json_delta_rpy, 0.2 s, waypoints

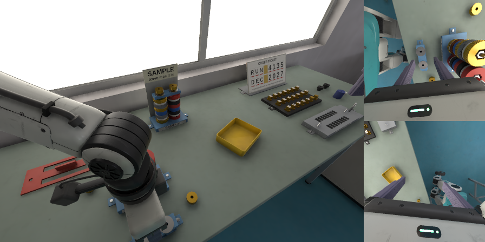R 328 -367 1172, 0 0 -100, -100 3 0, 128. L 279 55 927, 0 0 -100, 92 39 0, 64. Base. Head -4 41. Camera 154 -7 1328, 75 -6 -66, -8 -100 0

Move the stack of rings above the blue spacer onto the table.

{"right": {"position": {"x": 0.0, "y": 0.3, "z": 0.1}}, "left": {"position": {"x": 18.2, "y": 12.4, "z": 55.3}, "grip": 0.56}, "base": {"forward": 0.1, "left": 0.1, "turn_left": 0.0}}
